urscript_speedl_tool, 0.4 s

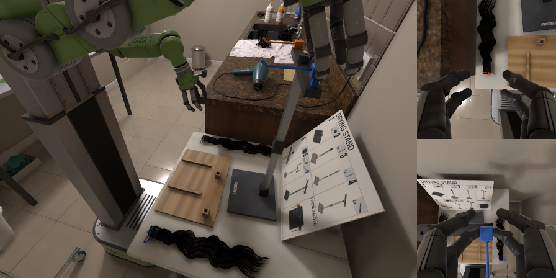R 195 111 308, 39 91 -12, -24 -2 -97, 33, tips 19 -24 147, 18 24 146, -18 16 145, -18 -16 145. L -40 431 733, 36 93 -1, -29 10 -95, 52, tips 19 34 147, 18 -34 146, -18 -34 146, -18 34 146. Base. Camera 650, 0 65 76, 100 0 0

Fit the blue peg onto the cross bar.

speedl(in_tool([-0.010, 0.001, 0.020, 0.00, 0.00, 0.00]), a=5) # right
rq_move(189) # right
set_thumb([0.000, 0.000, 0.000]) # right
set_index([0.000, 0.000, 0.000]) # right
set_middle([0.000, 0.000, 0.000]) # right
set_ring([0.000, 0.000, 0.000]) # right
speedl(in_tool([0.000, 0.000, 0.000, 0.00, 0.00, 0.00]), a=5) # left
rq_move(150) # left
set_thumb([0.000, 0.000, 0.000]) # left
set_index([0.000, 0.000, 0.000]) # left
set_middle([0.000, 0.000, 0.000]) # left
set_ring([0.000, 0.000, 0.000]) # left
set_base([0.000, 0.000, 0.000])
